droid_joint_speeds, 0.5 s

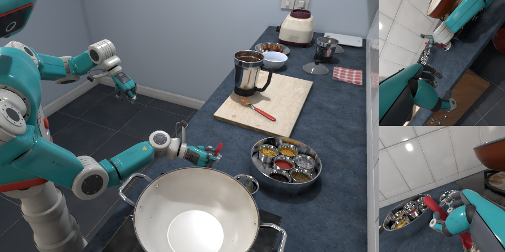R joints 31 0 -23 68 -60 -52 152, 502 -123 119, 94 16 -30, 18 -98 4, 4, tips 11 20 72, 12 38 73, 4 30 42, -6 28 38, -14 27 34. L joints 34 51 -22 130 70 -84 2, 298 121 182, 0 -1 -100, -64 77 0, 16, tips 10 -13 72, 11 -48 73, 4 -29 49, -6 -27 43, -14 -26 39. Torso joints 445. Camera 237 -654 655, 26 76 -60, 95 -32 0

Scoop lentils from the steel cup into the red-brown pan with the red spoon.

[0.03, -0.03, -0.01, -0.26, -0.05, 0.06, 0.10, 1.00, 0.000, 0.000, 0.000, 0.000, 0.000, 0.000, 0.000, 0.000, 0.000, 0.000, 0.000, 0.000, 0.000, 0.000, 0.000, 0.00, 0.00, 0.00, 0.00, 0.00, 0.00, 0.00, 0.75, 0.000, 0.000, 0.000, 0.000, 0.000, 0.000, 0.000, 0.000, 0.000, 0.000, 0.000, 0.000, 0.000, 0.000, 0.000, 0.000]
